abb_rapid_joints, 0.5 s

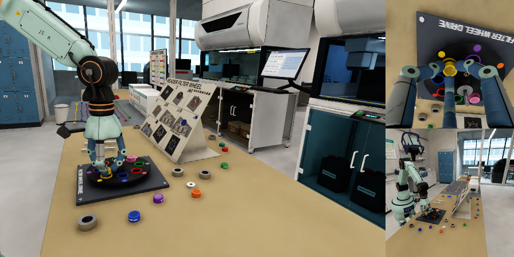R joints 5 25 92 1 53 -101, 508 -47 54, 1 0 -100, -8 100 0, 19, tips 0 -18 146, 16 9 146, -14 8 147. Torso joints 232. Base. Camera 705 -611 328, 5 96 -27, 100 -4 4
MoveAbsJ [5.3,25.0,92.2,1.3,52.9,-100.7], vmax, fine, tool0;
g_MoveTo 19.2;
Set_thumb [0.0,-17.7,146.1];
Set_index [16.1,9.2,146.0];
Set_middle [-14.4,7.9,146.5];
Set_torso [232.1];
Set_base [0.0,0.0,0.0];

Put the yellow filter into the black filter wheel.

MoveAbsJ [5.3,25.6,92.4,1.3,52.1,-100.8], vmax, fine, tool0;
g_MoveTo 4.6;
Set_thumb [0.0,-14.7,145.0];
Set_index [11.3,6.2,143.8];
Set_middle [-9.4,6.1,144.6];
